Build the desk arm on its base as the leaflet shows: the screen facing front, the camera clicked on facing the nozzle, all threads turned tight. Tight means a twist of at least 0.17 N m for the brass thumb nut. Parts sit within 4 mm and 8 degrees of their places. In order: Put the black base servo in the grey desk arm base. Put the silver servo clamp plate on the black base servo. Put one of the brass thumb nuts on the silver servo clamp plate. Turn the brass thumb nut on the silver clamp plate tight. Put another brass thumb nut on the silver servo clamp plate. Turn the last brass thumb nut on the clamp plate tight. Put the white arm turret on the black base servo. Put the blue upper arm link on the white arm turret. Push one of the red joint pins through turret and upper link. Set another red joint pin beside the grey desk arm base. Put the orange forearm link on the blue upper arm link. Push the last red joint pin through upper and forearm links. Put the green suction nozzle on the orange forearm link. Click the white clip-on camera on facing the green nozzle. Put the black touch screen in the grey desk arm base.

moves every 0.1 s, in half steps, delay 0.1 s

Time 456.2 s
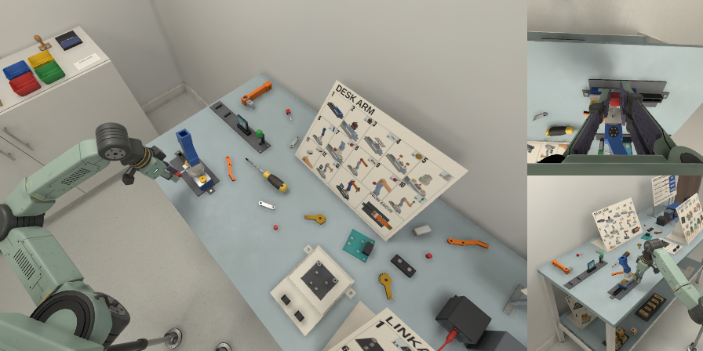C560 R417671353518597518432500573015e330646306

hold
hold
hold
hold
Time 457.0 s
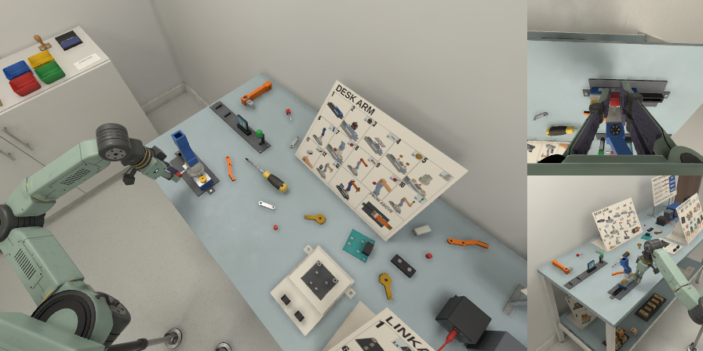C560 R417672353519597518432500573015e330647306

R484500486502502498500
R486500486
hold
hold
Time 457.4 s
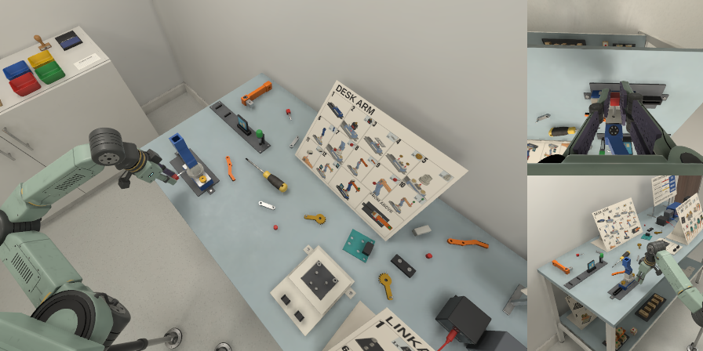C560 R414672350521596519432500574015e327648302

R500500502
hold
hold
hold
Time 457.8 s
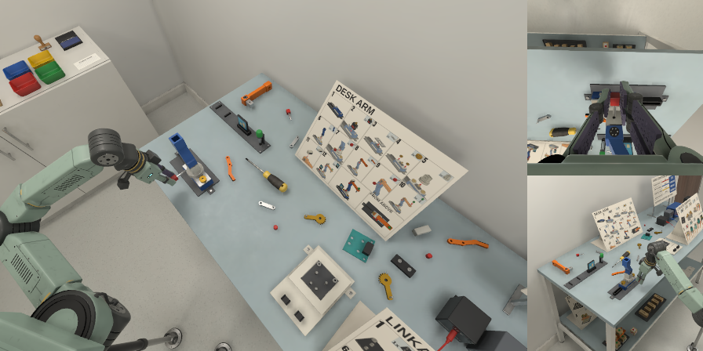C560 R414672350520596519432500574015e327648302

R502500502
R506498503500500502500
R509498507
R509500507
R507500507
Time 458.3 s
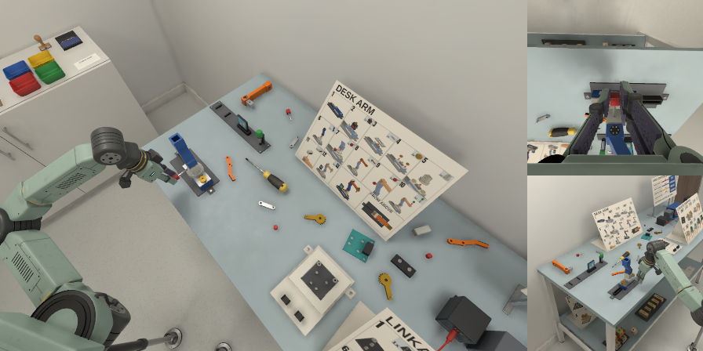C560 R415672351519596519433499574015e328647303

R507500507
R509500507
R509500509
R509500509
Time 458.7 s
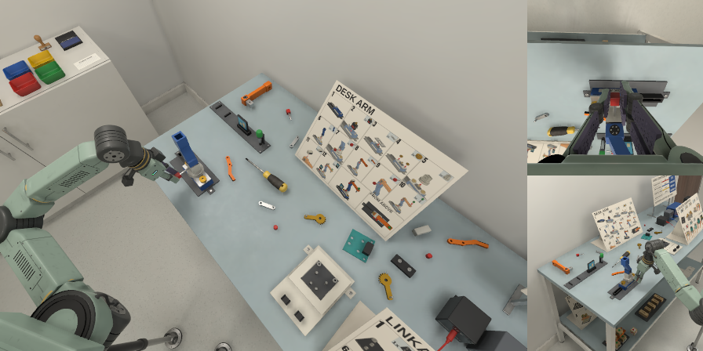C560 R417672352519596519432499574015e329647305

R509500507
R509500507
R509500509
R509500509
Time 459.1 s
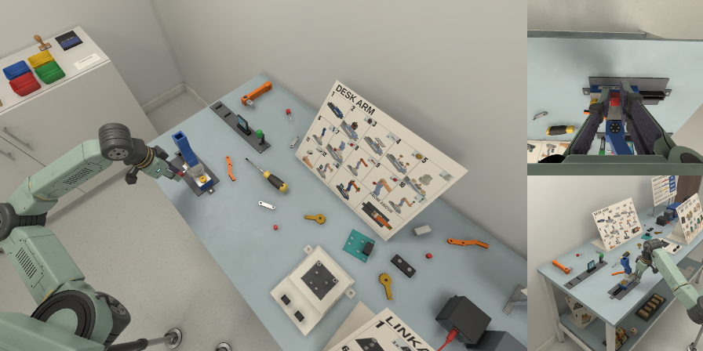C560 R419672354519596519432499574015e331647307

R509500507
R509498507
R509500507
R509500509
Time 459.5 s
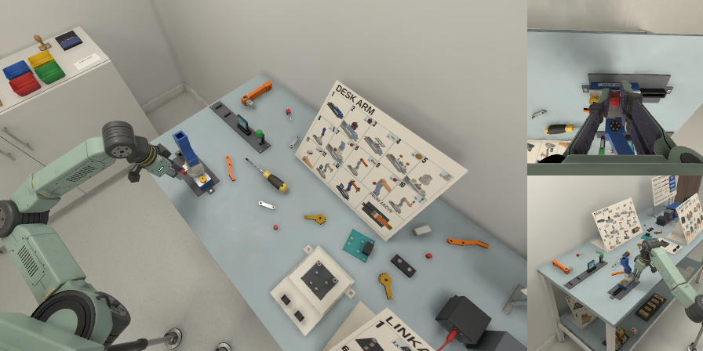C560 R420672355519596518432499574015e332646308

R512500511
R514502512
R514502512
R511504509502498498500
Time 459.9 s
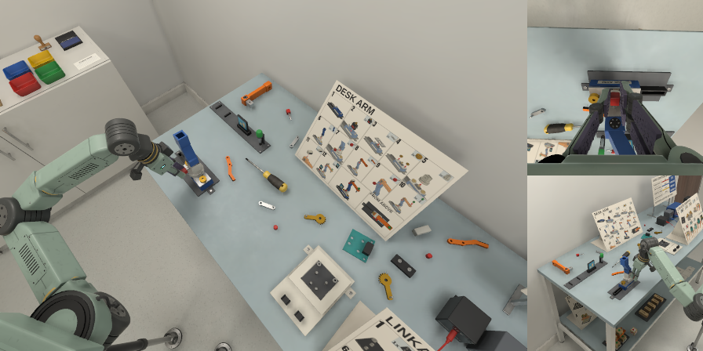C560 R422672357519597518432499574015e334645310

R507504505504496497500
hold
hold
R498504498
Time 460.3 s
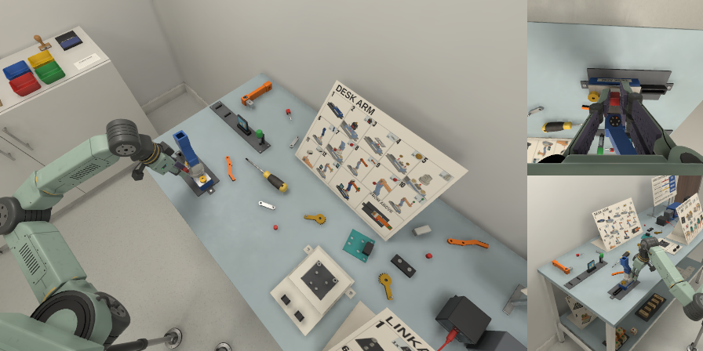C560 R422672357519596520431499573015e334645310

R491504493
R484504488
R482502484
R482500484
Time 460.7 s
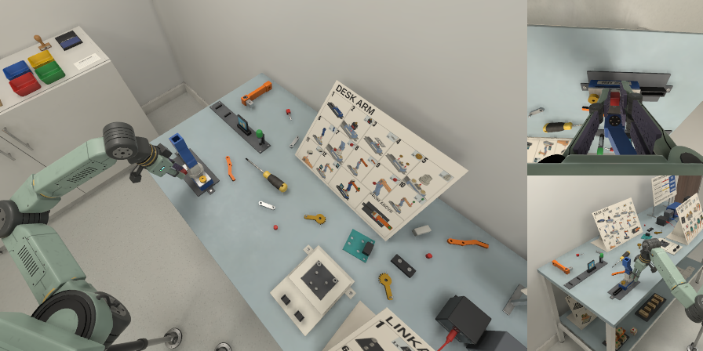C560 R420672355520596520431499573015e332646308

R482500484498502500500
R482500484
R482500484
R482500484
